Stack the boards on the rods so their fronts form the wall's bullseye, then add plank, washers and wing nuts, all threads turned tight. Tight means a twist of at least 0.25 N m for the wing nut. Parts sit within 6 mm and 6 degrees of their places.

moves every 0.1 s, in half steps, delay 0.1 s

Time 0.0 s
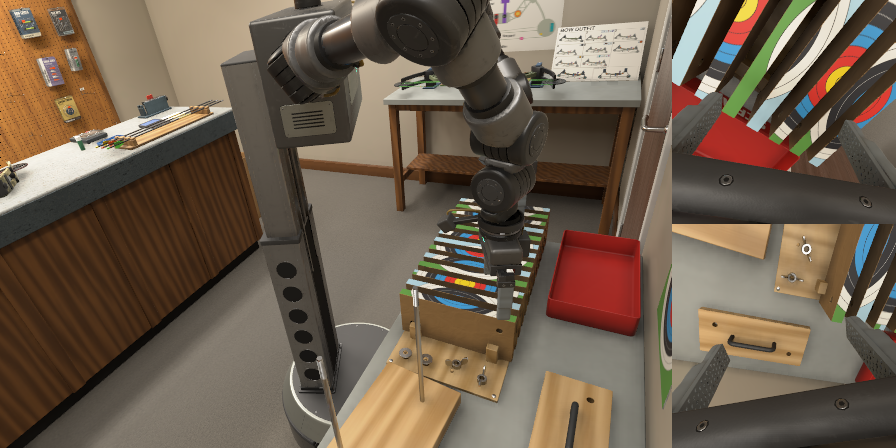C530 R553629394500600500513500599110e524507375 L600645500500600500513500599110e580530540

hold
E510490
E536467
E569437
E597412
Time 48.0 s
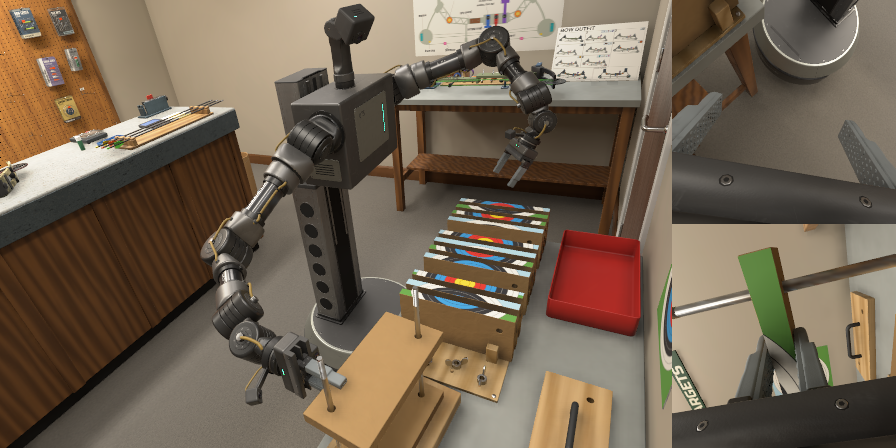C530 R482648365581500441500600500020e410638469 L619665577447585497494500600110e624566626

R500596500507500510500e533534498
R501570501e531530500
R500548503504500504521e525524500
R501524501
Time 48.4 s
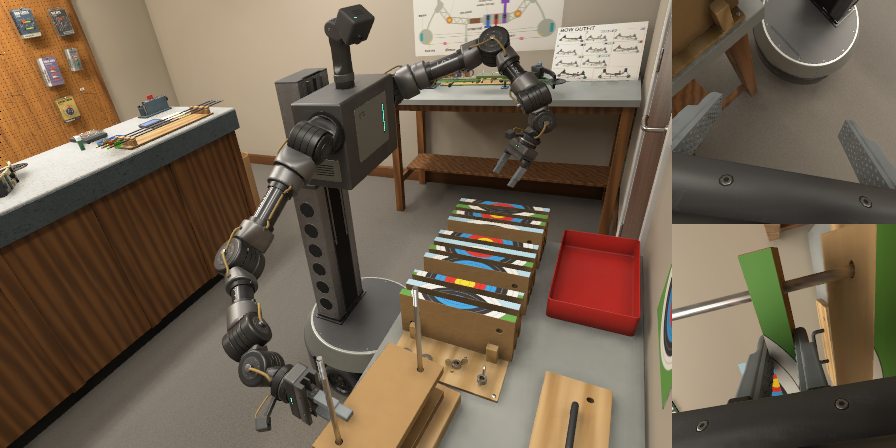C530 R482668365581505441496600503020e418646469 L619665577447585497494500600110e624566626

hold
hold
hold
hold
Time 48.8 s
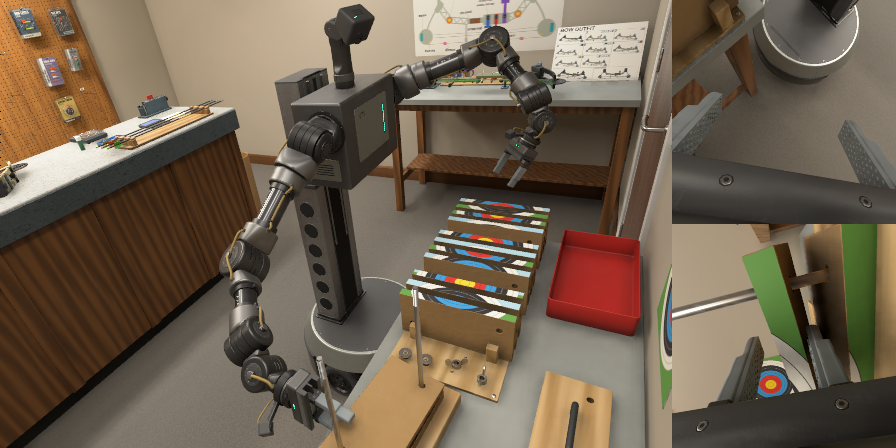C530 R482670365581507441495600504041e419647469 L619665577447585497494500600110e624566626

R497498503
R487502510504500507500
R476508519510500515500
R472522520519500527500
R478534517523500531500
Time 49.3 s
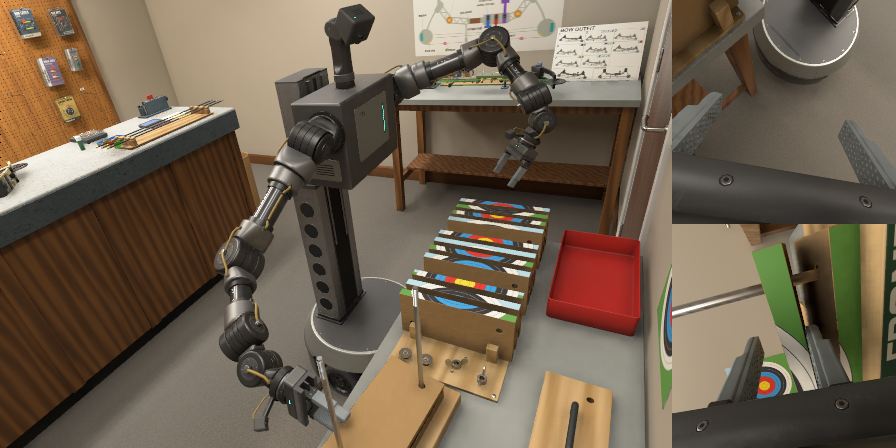C530 R478673368579519442485598511041e413643470 L619665577447585497494500600110e624566626

R489538509520500528500
R499534501516500521500
R501522499
hold
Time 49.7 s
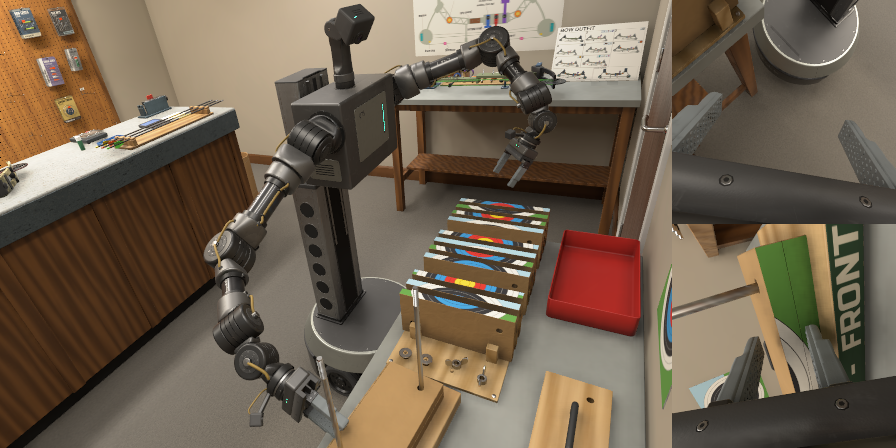C530 R477679368575537445471593522041e412637467 L619665577447585497494500600110e624566626

R499502501501500501500
hold
hold
R475486520
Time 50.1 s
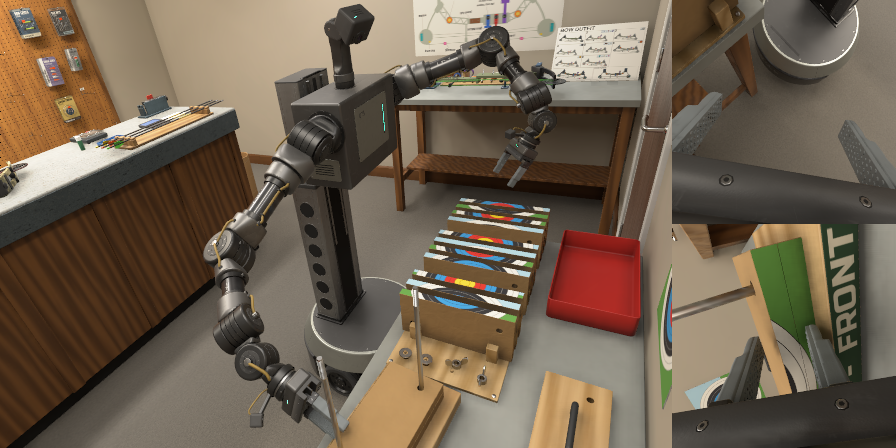C530 R477679368575537445470593522041e412637467 L619665577447585497494500600110e624566626

R454470539500500500489
R460450556
R491430561
R525412566e458494546
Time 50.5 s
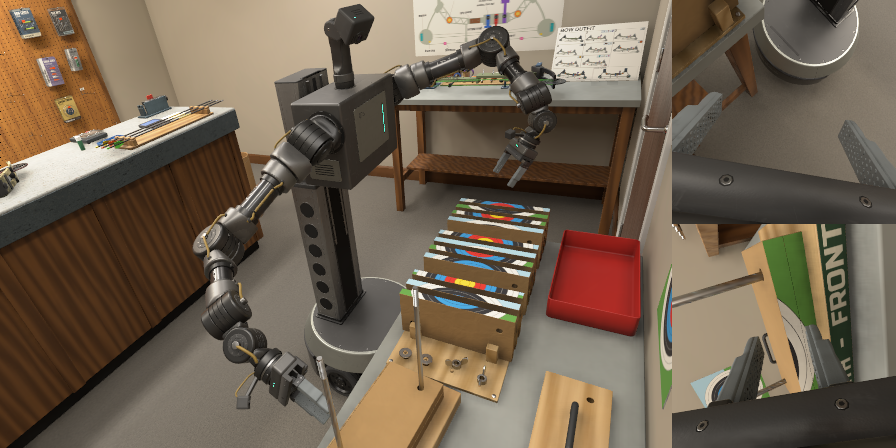C530 R470672376575538445470593523034e404635474 L619665577447585497494500600110e624566626

R548400569499496501500e469492534
R559396571497490506500
R563400576496484513500
R572420584496476518500e488450480
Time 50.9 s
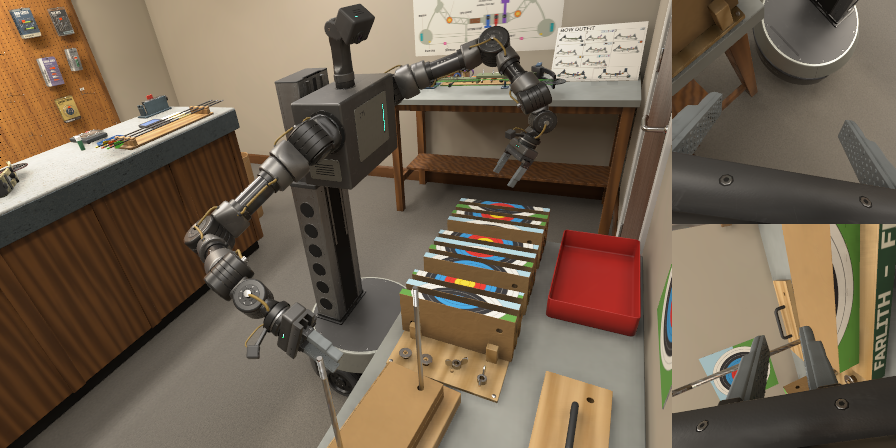C530 R481651392576540448465591520030e395630481 L619665577447585497494500600110e624566626

R585444591495470526500e502450466 L501500499
R599468596495468528500e516450452 L500500500
R603484598495466528500e526444442 L500500500
R602498599495466528500e536442434
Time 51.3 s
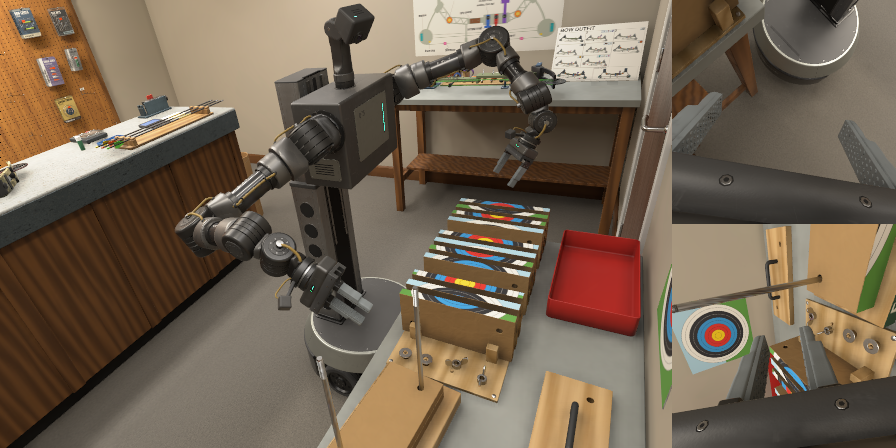C530 R499643411576553462445584507030e397620472 L619665577447585497494500600110e624566626

R600502598495466528500e550436426
R603506598495468528500e567430417
R602510596495468528500
R602510596495468528500
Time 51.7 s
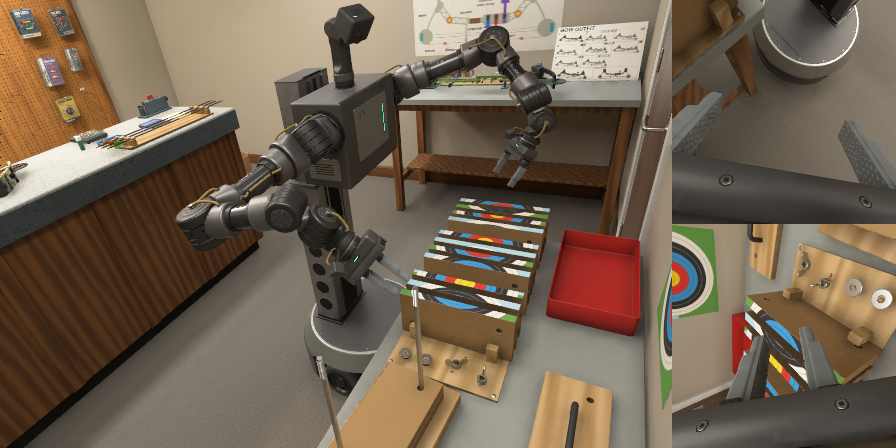C530 R517644428572565475432573492030e406610461 L619665577447585497494500600110e624566626

R599510596495466528500
R597508598495466528500
R599508596495468528500
R599506596495468528500e685396459
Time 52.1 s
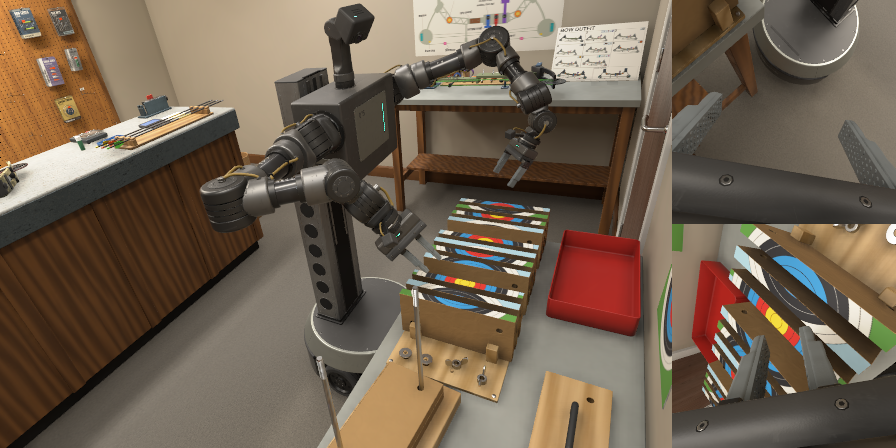C530 R537646447562577487423558473030e430590444 L619665577447585497494500600110e624566626

R597508595495468528500
R597506595495468528500
R596508596495468528500
R597506595495468528500e687440543
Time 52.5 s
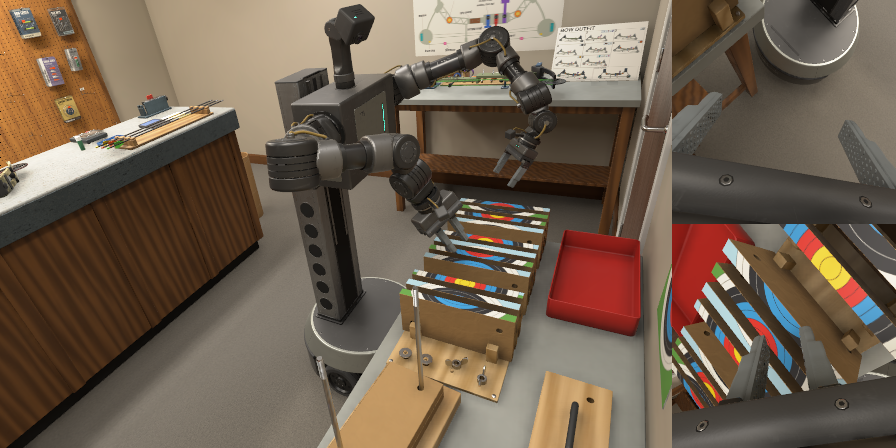C530 R557648466547588496421540454030e468572439 L619665577447585497494500600110e624566626

R596506594495466528500e678450561
R597506595493466527500e671460577
R597506595493468527500
R596506594493468527500
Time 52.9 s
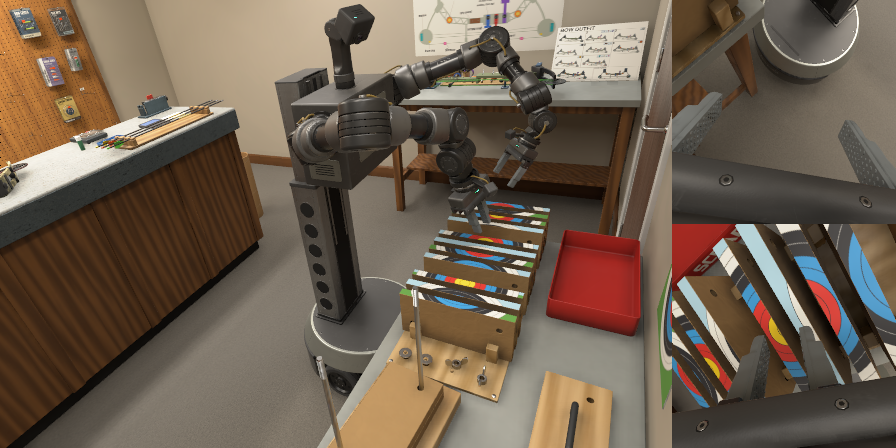C530 R576649484529596501427523435030e504561450 L619665577447585497494500600110e624566626

R595506592495468528500
R595506592495468528500
R594506589495472526500
R590516585495478520500e605518644
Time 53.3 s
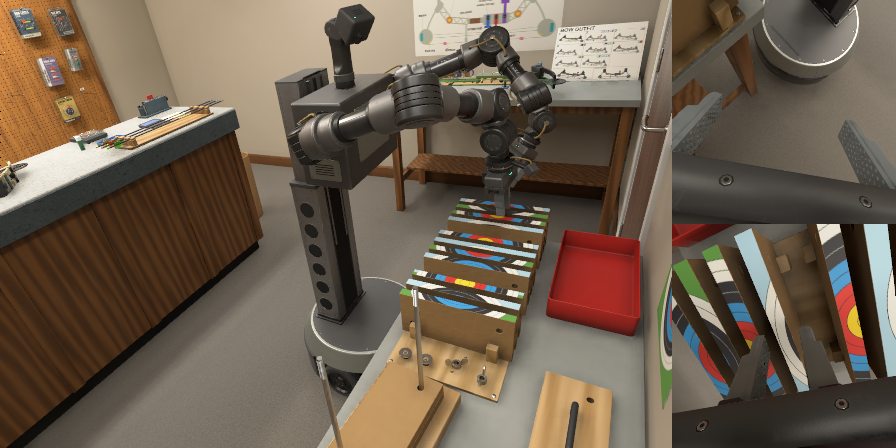C530 R598651505506600501442505418030e540561480 L619665577447585497494500600110e624566626

R582528577496484513500e584532632
R559542554497490506500e558538595
R533548526
R513532507
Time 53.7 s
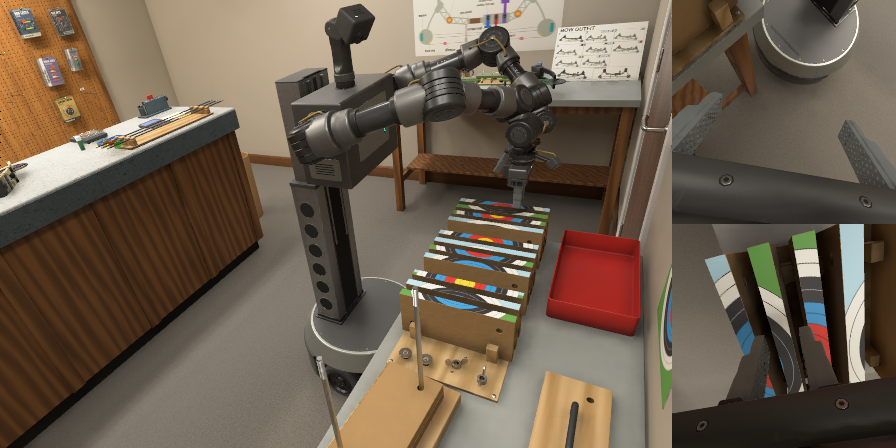C530 R610657517500600500449500414030e552566499 L620665578447585497494500600110e624566626

hold
hold
hold
hold
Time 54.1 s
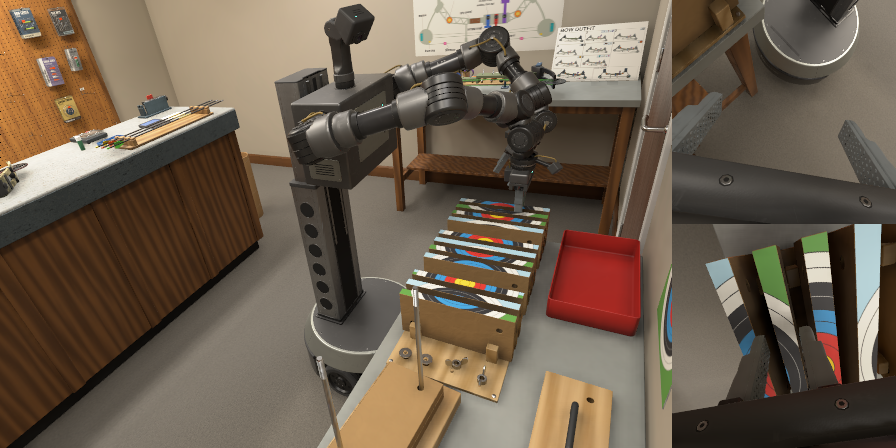C530 R611660517500600500449500414030e554569501 L619665577447585497494500600110e624566626

hold
R500500497
R499502496
hold
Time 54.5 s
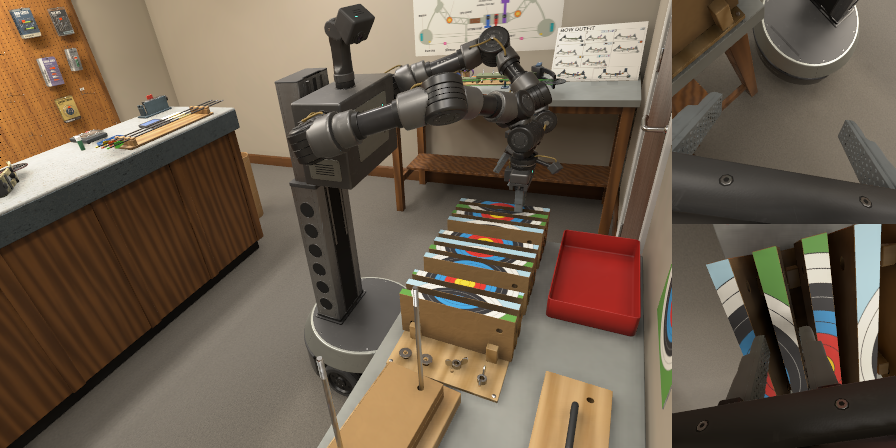C530 R611660517501600500449500414030e554569500 L619665577447585497494500600110e624566626

hold
hold
R501528499
R501554499
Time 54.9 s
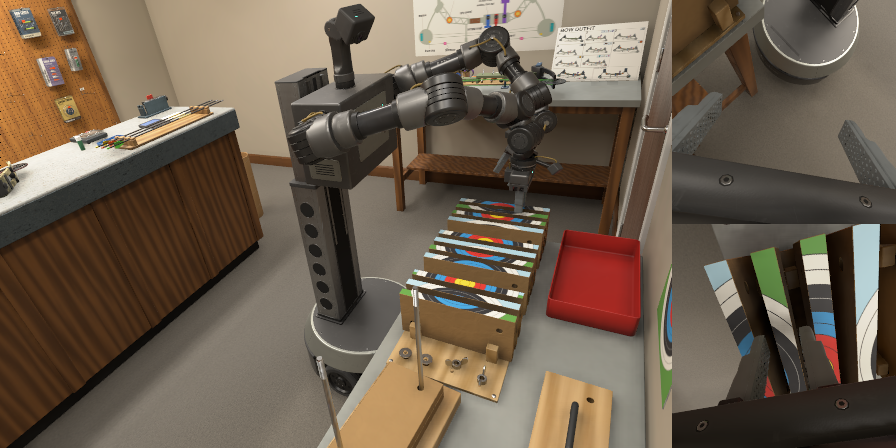C530 R611661517501600500449500414030e554570500 L619665577447585497494500600110e624566626

R500558500
R501538499
R500520500500500500500
hold
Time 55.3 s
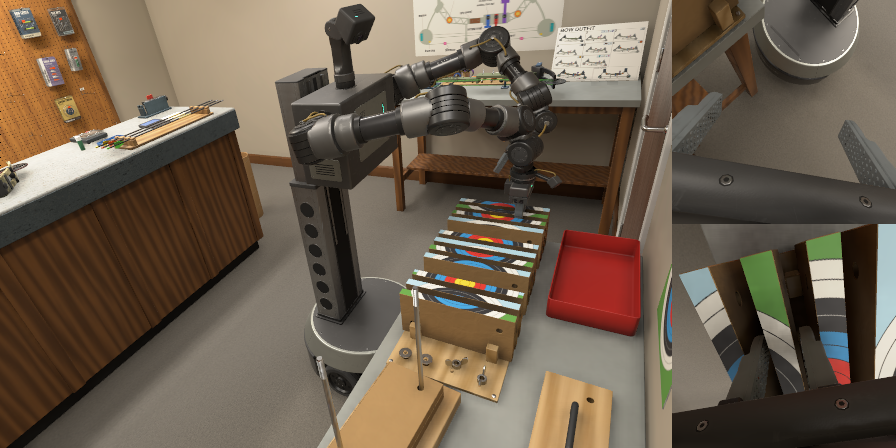C530 R611671516500600500449500414030e555576500 L619665577447585497494500600110e624566626

hold
R500500500500500500470
hold
hold
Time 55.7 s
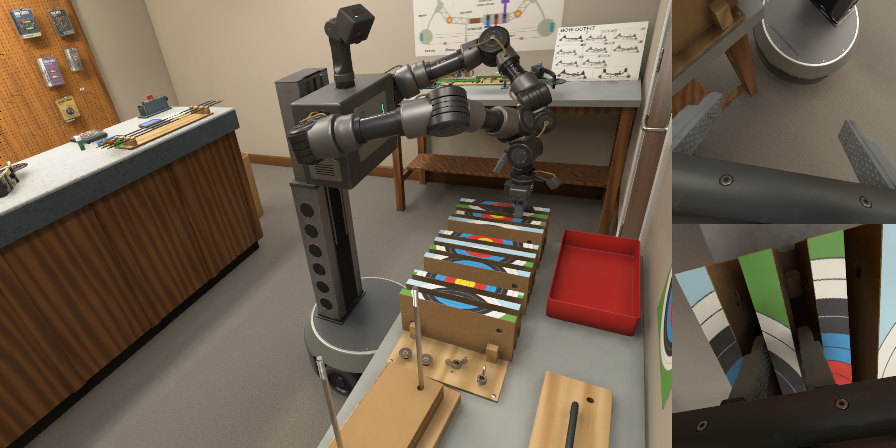C530 R611671517500600500449500414020e555576500 L619665577447585497494500600110e624566626

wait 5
R499498501
hold
hold
hold
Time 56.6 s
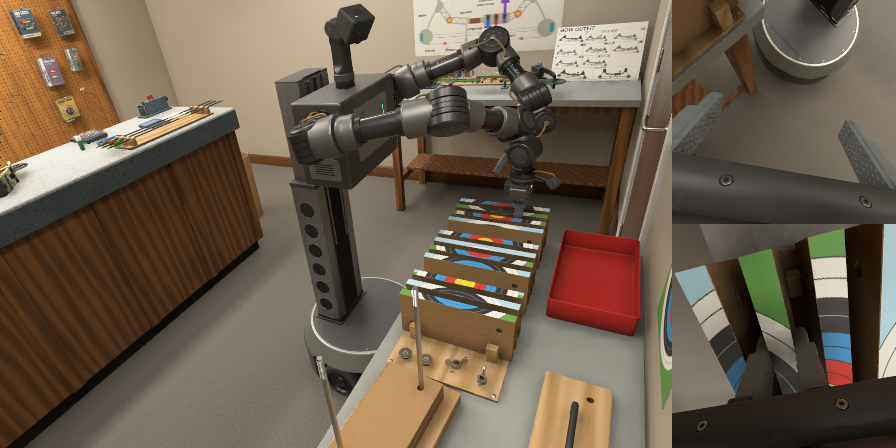C530 R611671517500600500449500414020e555576500 L619665577447585497494500600110e624566626

R500470500
R500436500
R500400500
R497380500
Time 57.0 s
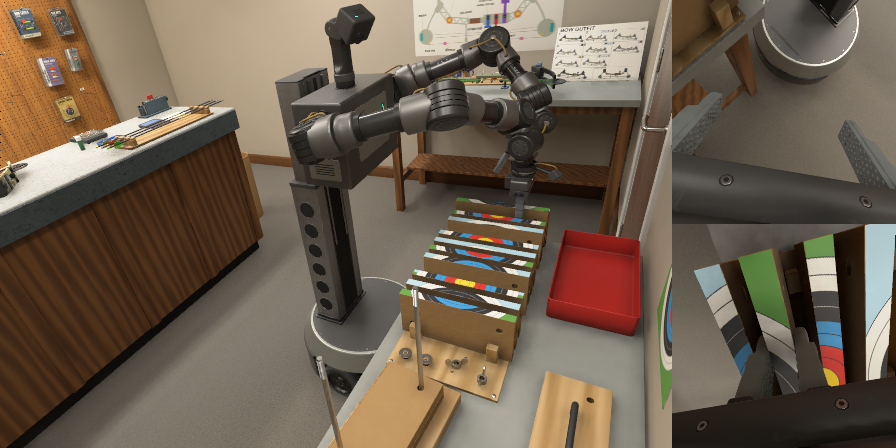C530 R611663517500600500449500414020e555572500 L620665577447585497494500600110e624566626

R500366500
R496366496504502499500
R476384482518510490500
R451404461531518480500
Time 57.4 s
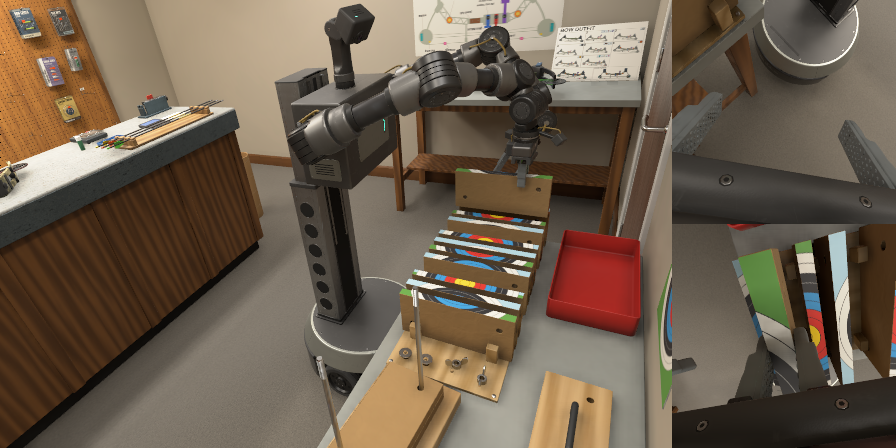C530 R610634516503600504447505415020e547554498 L620665578447584497494500600110e624566626

R424432437536528474500e372480314
R409448425536532474500e351502318
R401458421532534476500
R403462422527530478500
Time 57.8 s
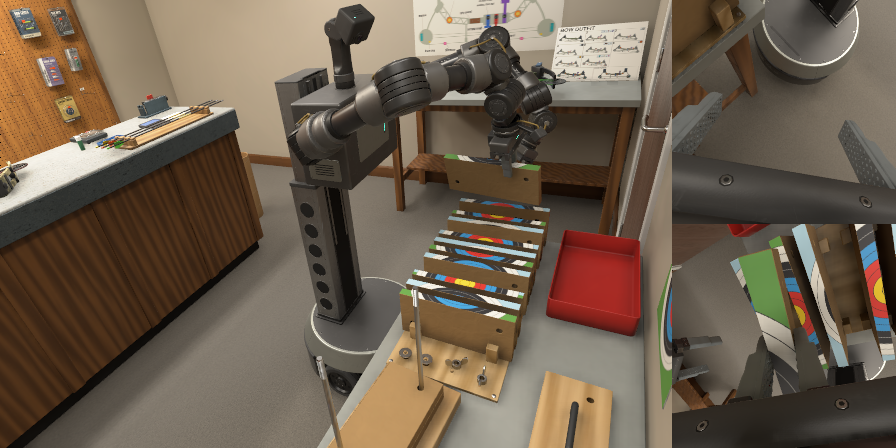C530 R596624504522595522436531430020e526551470 L619665577447585497494500600110e624566626

R406468419522528480500
R404470415521528479500
R403470411518528479500e327542431
R403468411517526477500
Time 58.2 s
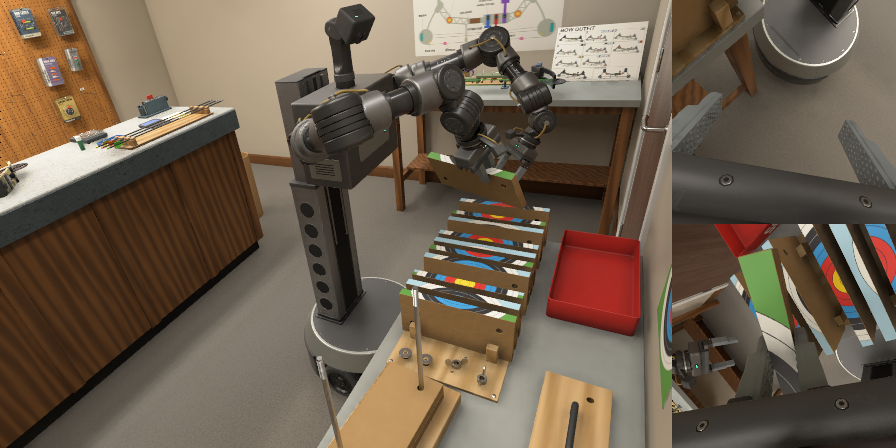C530 R574616485544585529430553452020e485561444 L619665577447585497494500600110e624566626

R404470412515526476500
R407472412515526476500
R410476409514526474500
R411478402512528473500
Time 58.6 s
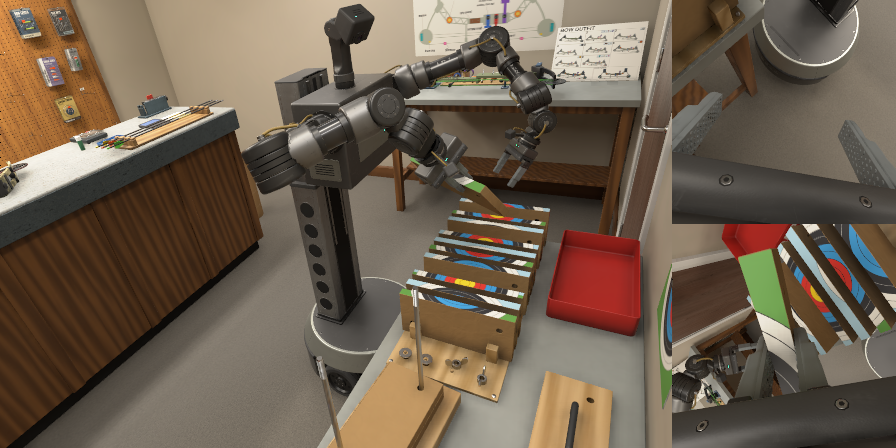C530 R557611470561574528433567468020e459570440 L619665577447585497494500600110e624566626

R412480398510528473500
R417480396510528473500
R419484394508528472500
R421486389507528470500
